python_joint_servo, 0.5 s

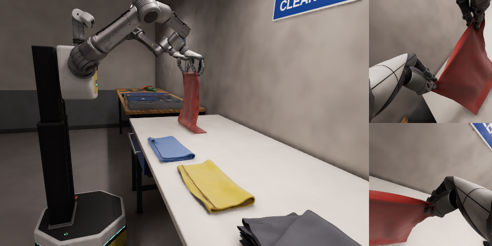R joints 122 57 -110 91 -101 61 -96, 718 -173 1189, 18 0 -98, 93 -34 17, 0, tips 17 40 135, 24 53 135, 6 54 136, -11 52 131. L joints 124 54 -118 109 68 -35 73, 718 70 1190, 18 0 -98, -89 42 -16, 0, tips 17 -41 134, 27 -55 136, 5 -53 137, -11 -51 131. Torso joints 733. Base. Camera 178 -1455 1227, 33 91 -24, 94 -33 3
right.servo_j([2.129, 0.988, -1.927, 1.582, -1.768, 1.070, -1.673])
right.gripper.move(0.000)
right.move_thumb(0.017, 0.040, 0.135)
right.move_index(0.024, 0.053, 0.135)
right.move_middle(0.006, 0.054, 0.136)
right.move_ring(-0.011, 0.052, 0.131)
left.servo_j([2.162, 0.939, -2.060, 1.903, 1.181, -0.603, 1.274])
left.gripper.move(0.000)
left.move_thumb(0.017, -0.041, 0.134)
left.move_index(0.027, -0.055, 0.136)
left.move_middle(0.005, -0.053, 0.137)
left.move_ring(-0.011, -0.051, 0.131)
torso.move(0.733)
base.move(0.000, 0.000, 0.000)

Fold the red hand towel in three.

right.servo_j([2.114, 1.014, -1.946, 1.734, -1.776, 1.103, -1.576])
right.move_thumb(0.020, 0.073, 0.120)
right.move_index(0.020, 0.036, 0.128)
right.move_middle(0.006, 0.045, 0.131)
left.servo_j([2.122, 0.978, -2.062, 2.052, 1.099, -0.639, 1.383])
left.move_thumb(0.021, -0.071, 0.120)
left.move_index(0.021, -0.037, 0.128)
left.move_middle(0.006, -0.043, 0.130)
left.move_ring(-0.011, -0.052, 0.131)
